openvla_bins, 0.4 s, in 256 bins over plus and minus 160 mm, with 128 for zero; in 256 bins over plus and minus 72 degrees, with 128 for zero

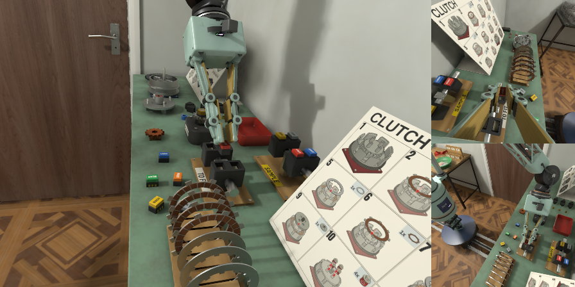R 19 -24 578, 12 99 -12, -94 7 -35, 17. Camera 403, 11 -88 -47

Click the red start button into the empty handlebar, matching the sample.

127 141 134 127 134 131 0
